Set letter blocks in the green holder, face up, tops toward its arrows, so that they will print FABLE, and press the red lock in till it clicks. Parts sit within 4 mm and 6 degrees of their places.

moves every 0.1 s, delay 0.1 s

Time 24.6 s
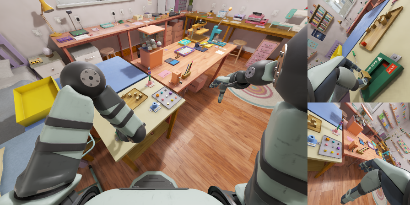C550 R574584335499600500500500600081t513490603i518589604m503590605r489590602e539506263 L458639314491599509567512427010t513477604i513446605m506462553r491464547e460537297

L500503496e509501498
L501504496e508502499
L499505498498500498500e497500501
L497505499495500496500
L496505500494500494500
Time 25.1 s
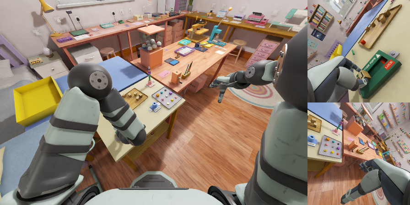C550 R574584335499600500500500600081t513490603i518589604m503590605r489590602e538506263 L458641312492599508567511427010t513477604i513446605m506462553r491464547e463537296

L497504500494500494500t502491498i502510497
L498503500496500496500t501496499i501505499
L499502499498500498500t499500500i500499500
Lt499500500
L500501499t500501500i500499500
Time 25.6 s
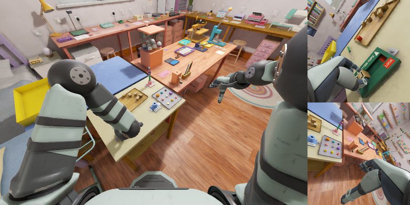C550 R574584335499600500500500600081t513490603i518589604m503590605r489590602e539506263 L457643312500600499568500426012t513478604i513444606m506462553r491464547e453536297

Lt500501500
L499500499t500502500i500499500
Lt500504500i500496500
hold
Lt500502500i500497500m500501504r500501503
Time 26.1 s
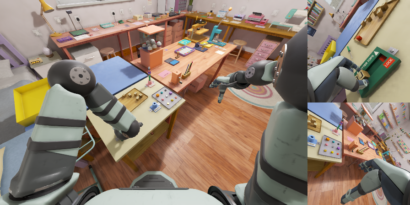C550 R574584335499600500500500600081t513490603i518589604m503590605r489590602e539506263 L457644312500600499568500426016t513481604i513441606m506462553r491464547e453536298

L500499499t500501500m500501506r500501504
L500497499t500502500i500497499m500501506r500501504
L500491499m499500505r500501504
L500481500500501500500i500498500r500501504
L499476505500504500500m500500502
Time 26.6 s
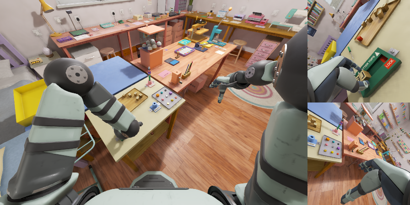C550 R574585335499600500500500600081t513490603i518589604m503590605r489590602e538506263 L457641312499600499568500426020t512483604i513437605m505464560r491465553e453535297

L497477515500508499500
L495484526499512499500m500500501
L493492535500516500500
L493497540500519500500
L492499542500520500500
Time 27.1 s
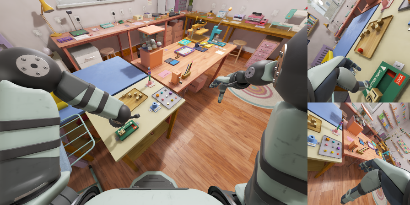C550 R574584335499600500500500600081t513490603i518589604m503590605r489590602e539506263 L455633327500600499549499413021t512484604i513437605m505464562r491466555e437528291

L492499542500520500500
L492500542501520500500
L492499541501520500500
L492499541500520500500
L492499542500521500500
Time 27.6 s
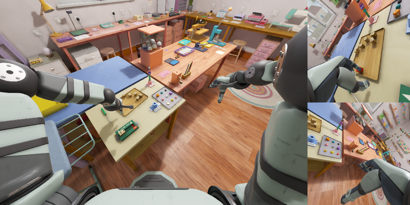C550 R574584335499600500500500600081t513490603i518589604m503590605r489590602e539506263 L452633348499600499519499402021t512484604i513437605m505464562r491466555e424532290

L493499542501521500500
L493499542501520500500
L493499541501520500500
L492499541501520500500
L492499542501520500500
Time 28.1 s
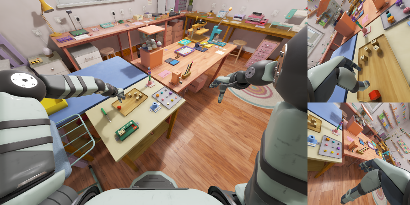C550 R574584334500600500500500600081t513490603i518589604m503590605r489590602e539506262 L448633370500600499483499401021t512484604i513437605m505464562r491466555e420540293

L493501540501519500500
L494506536501517501500
L495509527500513501500
L497507515500508500500
L499502506
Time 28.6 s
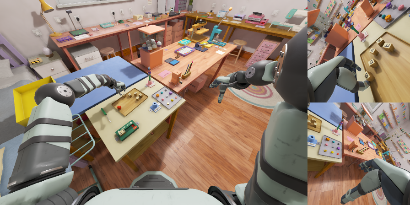C550 R574584334500600500500500600081t513490603i518589604m503590605r489590602e539506262 L445637388499600499455499411021t512484604i513437605m505464562r491466555e426556301

hold
hold
hold
hold
L500502499
L502506499501499500500
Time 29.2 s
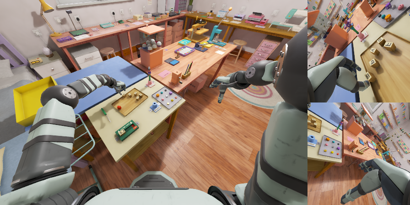C550 R574584334500600500500500600081t513490603i518589604m503590605r489590602e539506262 L445637390500600499454499411021t512484604i513437605m505464562r491466555e427560302

L503511499
L502516499
L501515499t500497500i500503500
L500510499t500494500i500507500
L500504499501500500500t500491500i500510500
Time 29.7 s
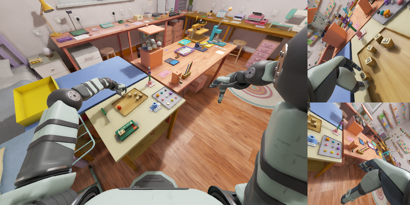C550 R574584334500600500500500600081t513490603i518589604m503590605r489590602e539506262 L446643390500600500455500411020t512483604i513437605m505464562r491466555e428564303

Lt500498500i500503500
Lt501494499i501507498m500500499r500500499
Lt501490498i502510497m500500497r500500498
Lt501489497i501510497
Lt501489497i501510497m500500497r500500498
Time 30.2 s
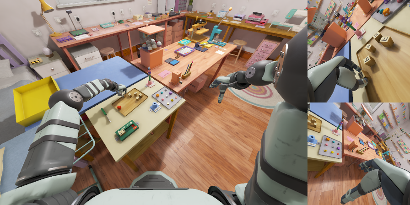C550 R574584334500600500500500600081t513490603i518589604m503590605r489590602e539506262 L446645390500600501455501411010t513477604i513445605m505464561r491466554e428565303

L501497499m500500497r500500498
L501490498r500500498
L501480498m500500497r500500498
L501473495500502500500
L502472489500507500500m500500498r500500498
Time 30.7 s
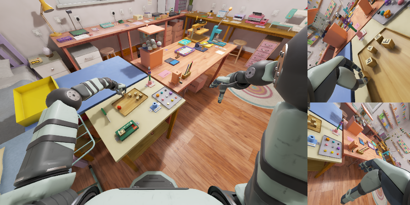C550 R574584334500600500500500600081t513490603i518589604m503590605r489590602e539506262 L446641390500600501455501411009t513476604i513445605m505464556r491466551e427562303

L504477483500512501500
L505487477501516501500m500499498r500499498
L506495474501518501500
L506498473500519501500
L506499473500519501500r500499499
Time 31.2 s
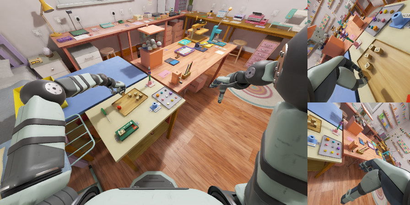C550 R574584334500600500500500600081t513490603i518589604m503590605r489590602e539506262 L448632381499600502436501423010t513476604i513445605m505463553r491465548e422551299

L507500473500520501500
L507500473500520501500
L507499473500519501500
L507499473500519501500
L507499474501519502500
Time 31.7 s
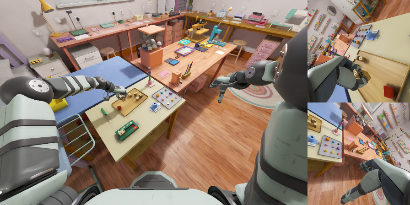C550 R574584334500600500500500600081t513490603i518589604m503590605r489590602e539506262 L451632368498600503413500450010t513476604i513445605m505463553r491464547e419546295

L507499473500519502500
L507499474500520502500
L506500474500520502500
L506499474500519502500
L507499473499519502500
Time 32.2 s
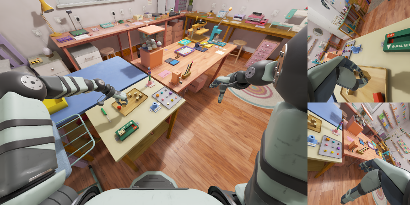C550 R574584334500600500500500600081t513490603i518589604m503590605r489590602e539506262 L454632353496600506401497487010t513476604i513445605m505463553r491464547e420540293

L507499473500519502500
L507499473500519502500
L507499474500519502500
L507499474499519502500
L506499474499519502500
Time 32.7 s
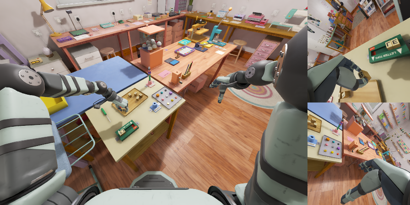C550 R574584334500600500500500600081t513490603i518589604m503590605r489590602e539506262 L457632340494600507403493522010t513476604i513445605m505463553r491464547e425534292

L506499474499519502500
L506499474500520502500
L507499474500520503500
L507499473499519503500
L507500474499518503500
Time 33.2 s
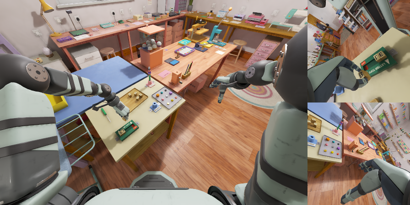C550 R574584334500600500500500600081t513490603i518589604m503590605r489590602e539506262 L460632328493599509415490552010t513476604i513445605m505463553r491464547e432530291

L506503477499516502500
L504507482500513502500
L502514489500508501500
L501516495
L500511499500501500500
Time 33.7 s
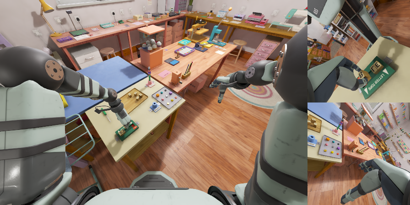C550 R574584335499600500500500600081t513490603i518589604m503590605r489590602e538506263 L462635318492599510432487572010t513476604i513445605m505463553r491464547e442527292

L500505500
L500501499
L500500498
hold
hold
